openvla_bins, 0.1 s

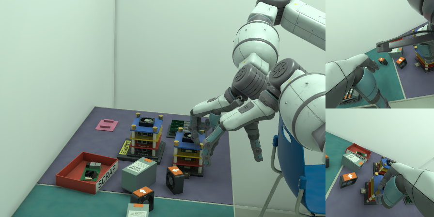R 126 103 1343, -9 92 38, -85 -27 45, 6, tips 19 39 153, 24 76 154, 9 54 79. L 187 128 1129, -5 93 36, 99 0 16, 119, tips 22 14 152, 30 -130 154, 6 -130 154. Camera 695, 5 -93 -36

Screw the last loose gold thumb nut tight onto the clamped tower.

129 119 126 128 128 128 45 128 125 128 128 131 128 128 128 128 128 128 128 128 128 128 255 128 128 128 128 128 128 128 128 128
